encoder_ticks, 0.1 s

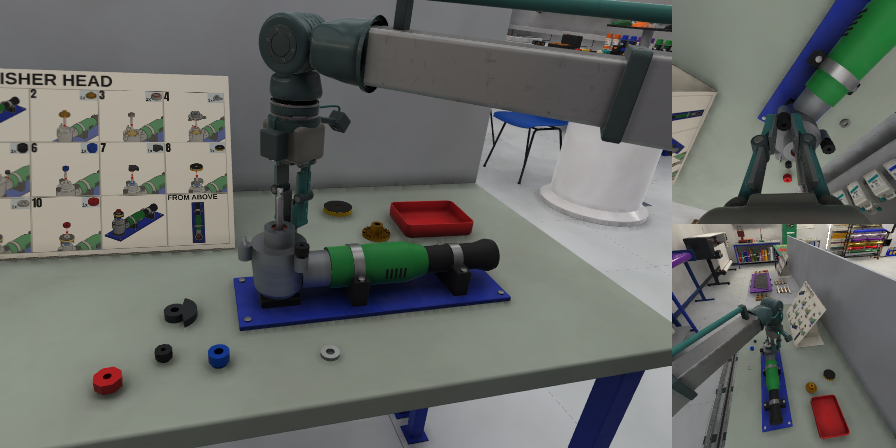R joints 41 91 227 227 0 -91 102, 740 -602 121, 0 0 -100, -61 80 -1, 18. Torso joints 687. Base. Camera 846 -4 403, -25 -86 -44, -97 25 7
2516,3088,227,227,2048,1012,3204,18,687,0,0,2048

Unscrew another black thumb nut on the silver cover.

2517,3087,228,228,2050,1012,2788,14,687,0,0,2048
